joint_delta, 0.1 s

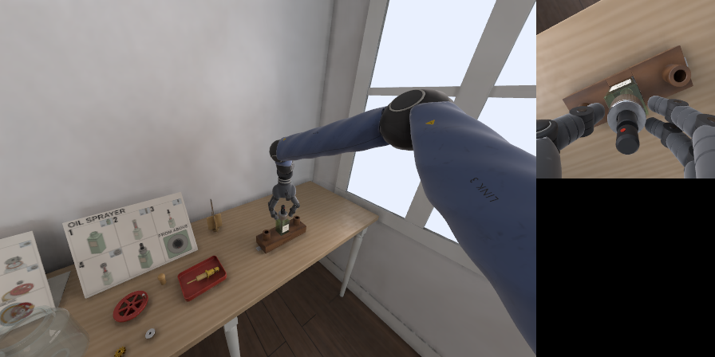R joints 112 -7 -126 71 -60 33 55, 863 183 157, 0 0 -100, -40 92 0, 53, tips 0 -38 176, 15 37 178, -15 37 178. Torso joints 718. Base. Camera 146 27 715, 85 28 -44, 31 -95 0

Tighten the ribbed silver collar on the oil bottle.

R530483443515574538259501t500500500i500500500m500500500 T499 B500500500
